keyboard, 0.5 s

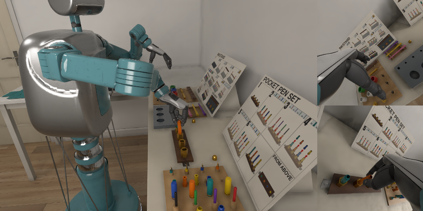R 60 408 743, 3 100 -2, 88 -4 -47, 2, tips 15 34 124, 16 58 126, 7 44 64. L -14 267 1148, 0 100 0, -100 0 -3, 96, tips 15 12 123, 21 -106 124, 4 -106 125. Base. Camera 492, -3 40 92, 100 7 0

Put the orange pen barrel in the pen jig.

R> f11 x2
